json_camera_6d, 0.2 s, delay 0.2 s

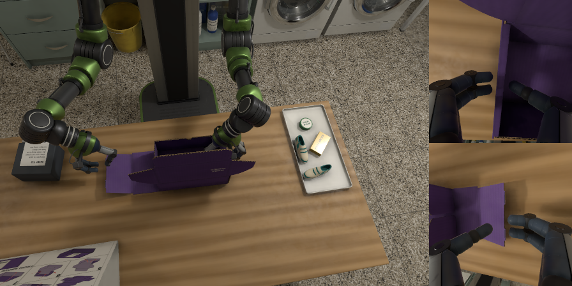R -358 77 979, 23 62 75, -96 26 8, 23, tips 0 -21 129, 12 19 131, -12 20 130. L 35 50 1034, -2 60 80, -99 10 -10, 24, tips 0 21 129, 12 -20 131, -12 -20 130. Base. Camera 1010, 6 -42 -91
{"right": {"position": [-0.358, 0.077, 0.979], "rotation": [0.146, 0.740, -0.656, -0.963, 0.259, 0.079], "gripper": 0.023, "thumb": [0.000, -0.021, 0.129], "index": [0.012, 0.019, 0.131], "middle": [-0.012, 0.020, 0.130]}, "left": {"position": [0.035, 0.050, 1.034], "rotation": [0.142, 0.795, -0.590, -0.990, 0.099, -0.105], "gripper": 0.024, "thumb": [0.000, 0.021, 0.129], "index": [0.012, -0.020, 0.131], "middle": [-0.012, -0.020, 0.130]}, "base": [0.000, 0.000, 0.000]}

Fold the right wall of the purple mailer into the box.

{"right": {"position": [-0.358, 0.078, 0.980], "rotation": [0.146, 0.741, -0.656, -0.963, 0.259, 0.079], "gripper": 0.023, "thumb": [0.000, -0.021, 0.129], "index": [0.012, 0.020, 0.131], "middle": [-0.012, 0.020, 0.131]}, "left": {"position": [0.036, 0.049, 1.035], "rotation": [0.142, 0.795, -0.590, -0.990, 0.099, -0.105], "gripper": 0.024, "thumb": [0.000, 0.021, 0.130], "index": [0.012, -0.020, 0.131], "middle": [-0.012, -0.020, 0.131]}, "base": [0.000, 0.000, 0.001]}
